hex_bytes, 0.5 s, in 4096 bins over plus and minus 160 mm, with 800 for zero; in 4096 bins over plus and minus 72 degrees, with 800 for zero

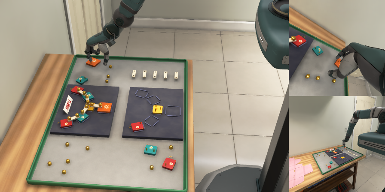R -192 879 1226, -1 100 -4, -91 0 41, 32, tips 15 14 124, 15 79 125, 6 44 74. Base. Camera 945, -1 66 75, 100 1 0

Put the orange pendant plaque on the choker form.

616A598ED7FA82888EAA8800800800800800800800800800800800800
